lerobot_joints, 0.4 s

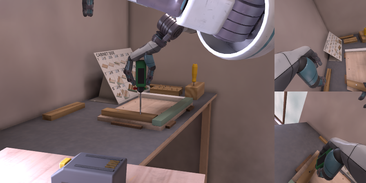R joints 126 23 -109 124 56 -55 71, 551 145 1034, 2 -1 -100, 72 69 1, 36, tips 13 27 152, 29 80 154, 7 87 154. L joints 144 59 -102 101 97 -67 19, 731 277 1313, 0 1 -100, -91 41 0, 46, tips 21 -25 153, 29 -91 154, 6 -92 155. Torso joints 485. Base. Camera -449 855 1259, 80 -56 -21, -57 -82 0
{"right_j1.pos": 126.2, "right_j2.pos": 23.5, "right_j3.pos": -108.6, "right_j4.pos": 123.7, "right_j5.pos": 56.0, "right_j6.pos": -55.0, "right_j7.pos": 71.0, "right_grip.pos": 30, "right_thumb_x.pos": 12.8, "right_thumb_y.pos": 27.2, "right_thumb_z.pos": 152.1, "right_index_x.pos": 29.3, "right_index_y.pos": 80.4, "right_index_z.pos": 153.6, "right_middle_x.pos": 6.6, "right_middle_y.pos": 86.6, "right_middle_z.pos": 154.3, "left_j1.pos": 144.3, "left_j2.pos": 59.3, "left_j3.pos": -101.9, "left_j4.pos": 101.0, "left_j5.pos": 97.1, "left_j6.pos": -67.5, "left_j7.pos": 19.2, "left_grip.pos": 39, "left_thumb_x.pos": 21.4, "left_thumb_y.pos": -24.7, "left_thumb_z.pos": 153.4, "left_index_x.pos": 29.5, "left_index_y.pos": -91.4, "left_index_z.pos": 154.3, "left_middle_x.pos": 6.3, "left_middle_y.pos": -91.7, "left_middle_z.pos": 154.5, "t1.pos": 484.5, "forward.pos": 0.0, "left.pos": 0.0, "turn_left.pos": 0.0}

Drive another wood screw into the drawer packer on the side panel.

{"right_j1.pos": 125.3, "right_j2.pos": 23.4, "right_j3.pos": -109.2, "right_j4.pos": 123.4, "right_j5.pos": 55.3, "right_j6.pos": -54.8, "right_j7.pos": 71.2, "right_grip.pos": 18, "right_thumb_x.pos": 23.5, "right_thumb_y.pos": 62.4, "right_thumb_z.pos": 142.9, "right_index_x.pos": 29.0, "right_index_y.pos": 61.5, "right_index_z.pos": 147.6, "right_middle_x.pos": 6.3, "right_middle_y.pos": 73.3, "right_middle_z.pos": 150.6, "left_j1.pos": 144.4, "left_j2.pos": 59.2, "left_j3.pos": -101.9, "left_j4.pos": 100.7, "left_j5.pos": 97.2, "left_j6.pos": -67.5, "left_j7.pos": 19.0, "left_grip.pos": 39, "left_thumb_x.pos": 21.9, "left_thumb_y.pos": -24.3, "left_thumb_z.pos": 153.3, "left_index_x.pos": 29.5, "left_index_y.pos": -91.4, "left_index_z.pos": 154.3, "left_middle_x.pos": 6.3, "left_middle_y.pos": -91.7, "left_middle_z.pos": 154.5, "t1.pos": 483.7, "forward.pos": 0.1, "left.pos": 0.0, "turn_left.pos": 0.0}
